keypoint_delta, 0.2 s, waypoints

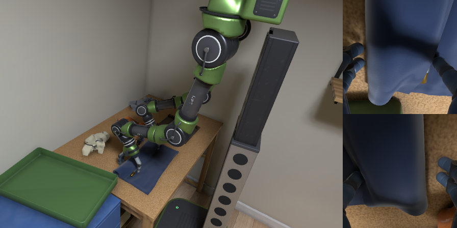R -18 914 1099, 0 100 1, -87 -1 49, 102, tips 0 -60 145, 12 59 147, -12 59 147. L -109 911 899, -3 100 2, 87 3 -49, 95, tips 0 55 146, 12 -57 147, -12 -58 148. Base. Camera 939, 7 52 85, 99 -13 0

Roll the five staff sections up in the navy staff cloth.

R501500500494500502502499498t500501500i500501501m500501501 L492506505512495492504505496t500503499i500499500m500499499 B500500500
